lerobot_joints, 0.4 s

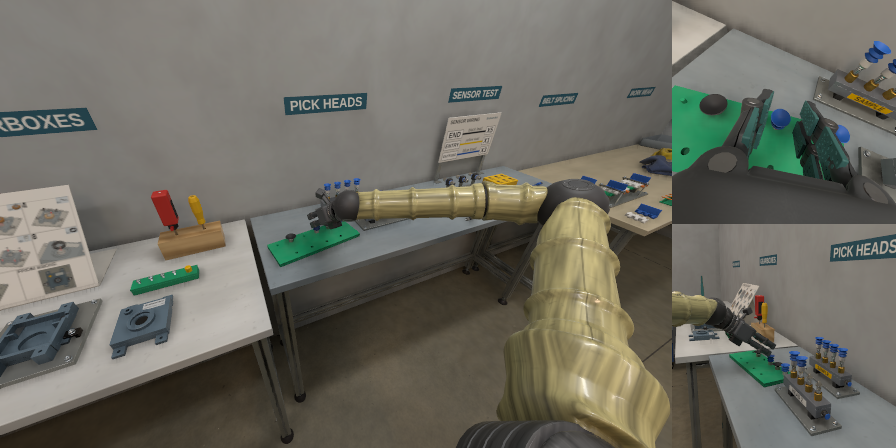R joints 111 69 63 117 -135 -48 -113, 819 -368 946, 80 4 -60, 4 -100 0, 38. Torso joints 555. Camera 127 -45 1424, 73 -41 -55, -50 -87 0
{"j1.pos": 110.6, "j2.pos": 68.5, "j3.pos": 63.4, "j4.pos": 117.0, "j5.pos": -135.1, "j6.pos": -47.9, "j7.pos": -112.9, "grip.pos": 34, "t1.pos": 555.5}

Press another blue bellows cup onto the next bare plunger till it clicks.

{"j1.pos": 108.7, "j2.pos": 65.8, "j3.pos": 62.6, "j4.pos": 113.3, "j5.pos": -136.8, "j6.pos": -45.5, "j7.pos": -111.2, "grip.pos": 34, "t1.pos": 555.5}
